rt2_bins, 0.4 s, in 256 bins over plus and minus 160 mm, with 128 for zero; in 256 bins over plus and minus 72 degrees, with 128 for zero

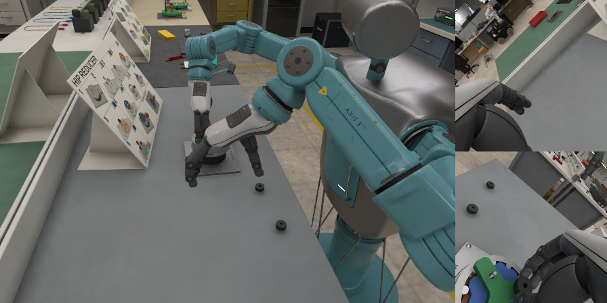R 550 -86 950, 1 -1 -100, 22 98 -1, 15, tips 14 32 124, 23 63 125, 6 60 125. L 541 232 1061, 1 0 -100, -100 0 -1, 96, tips 15 12 123, 21 -106 124, 4 -106 125. Base. Camera 620 642 1409, -16 -80 -58, -99 17 3

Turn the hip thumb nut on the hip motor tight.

0 127 128 128 128 129 58 254 129 130 127 128 126 128 128 128 128 128 128 128 128 128 128 0 128 128 128 128 128 128 128 128 128 128 128 128
